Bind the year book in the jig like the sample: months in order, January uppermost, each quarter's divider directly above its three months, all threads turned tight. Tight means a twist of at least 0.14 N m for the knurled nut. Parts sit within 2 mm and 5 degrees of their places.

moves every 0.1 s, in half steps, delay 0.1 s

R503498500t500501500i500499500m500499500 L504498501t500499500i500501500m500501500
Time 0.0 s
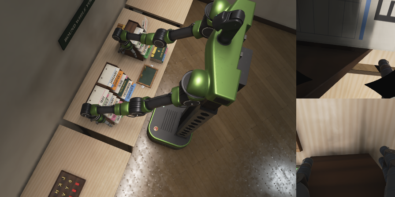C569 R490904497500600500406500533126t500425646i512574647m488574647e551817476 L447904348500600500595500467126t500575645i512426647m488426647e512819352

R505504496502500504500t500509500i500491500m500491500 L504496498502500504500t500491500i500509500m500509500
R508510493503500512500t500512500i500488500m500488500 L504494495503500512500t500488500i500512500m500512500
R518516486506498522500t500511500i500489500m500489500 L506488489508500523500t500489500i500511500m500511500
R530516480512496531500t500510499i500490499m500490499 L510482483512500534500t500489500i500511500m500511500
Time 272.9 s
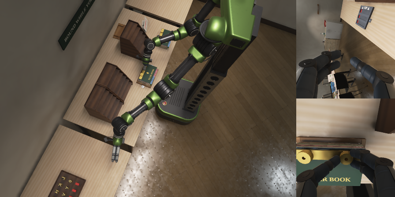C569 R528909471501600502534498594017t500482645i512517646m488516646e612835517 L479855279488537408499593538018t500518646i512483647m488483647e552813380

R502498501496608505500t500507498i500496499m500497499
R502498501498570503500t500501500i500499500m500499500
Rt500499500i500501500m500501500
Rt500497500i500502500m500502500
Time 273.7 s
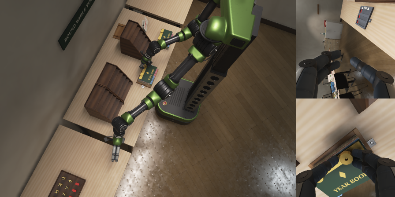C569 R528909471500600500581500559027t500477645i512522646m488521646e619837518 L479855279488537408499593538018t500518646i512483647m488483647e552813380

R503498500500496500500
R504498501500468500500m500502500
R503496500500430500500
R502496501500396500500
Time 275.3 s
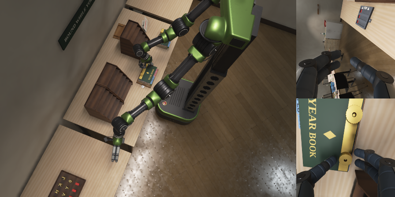C569 R528909471499600500400499501033t500474645i512525646m488525646e586820504 L479855279488537408499593538018t500518646i512483647m488483647e552813380

R506498502501354498500
R504498501501354498500
R503498502503354500500
R503498502503354500500t500506500i500493500m500494500
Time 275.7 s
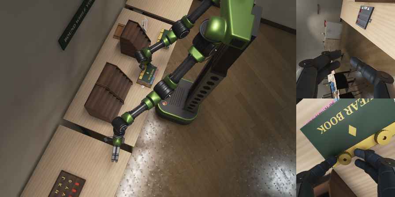C569 R528909471500600499433499426033t500474645i512525646m488525646e586818498 L479855279488537408499593538018t500518646i512483647m488483647e552813380

R503498502502352501500t500511500i500489500m500489500
R505498504502374501500t500503500i500499500m500499500
R504498505502418501500t500503499i500499499m500499500
Rt500507496i500497497m500497498
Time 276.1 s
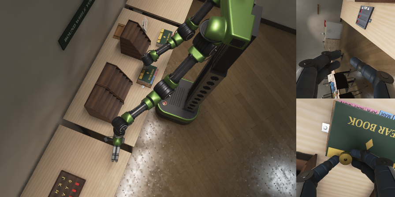C569 R529909471500600499506499400022t500479646i512519647m488519646e597825499 L479855279488537408499593538018t500518646i512483647m488483647e552813380

Rt500513494i500491496m500492497
Ri500492497m500492497
Rt500512496i500491498m500492498
R503498500500504500500
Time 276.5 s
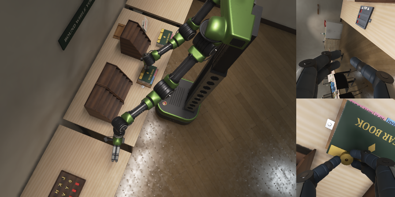C569 R528909472500600500516500401017t500483643i512517644m488517645e600827501 L479855279488537408499593538018t500518646i512483647m488483647e552813380

R504498498500534500500
R504498498499574502500t500512496i500491498m500492498
R503498500499606502500
R503498500500620500500
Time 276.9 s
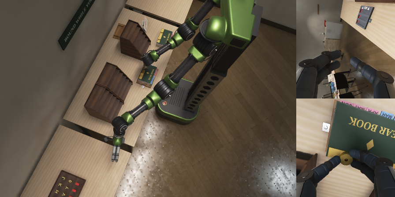C569 R529909471500600500492500400016t500482644i512515645m488516645e597826499 L479855279488537408499593538018t500518646i512483647m488483647e552813380

R503498500501626498500
R503498500501626498500
R504498501501614498500
R504498501498598499500
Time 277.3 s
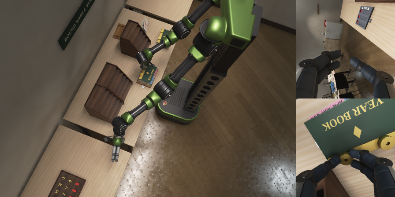C569 R529909471499600500429500429016t500482644i512515645m488516645e587818497 L479855279488537408499593538018t500518646i512483647m488483647e552813380

R504498501498584499500
R504498501498578499500
R504498501498574499500
R504498501498572499500
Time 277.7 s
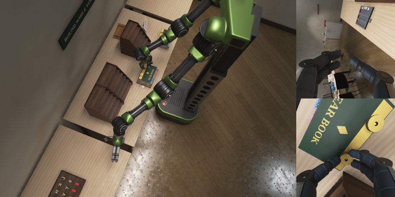C569 R529909471499600500404500472016t500482644i512515645m488516645e583817500 L479855279488537408499593538018t500518646i512483647m488483647e552813380

R504498501500572500500
R504498501500572500500
R504498501500572500500
R503498502498572499500
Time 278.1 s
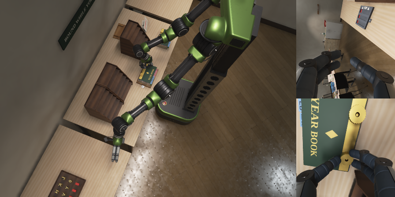C569 R529909471499600501401499513016t500483644i512515645m488518646e585820504 L479855279488537408499593538018t500518646i512483647m488483647e552813380

R503498502498560499500m500489496
R504500505498544499500
R504500505500532500500
R504500505500526500500i500496498m500487495
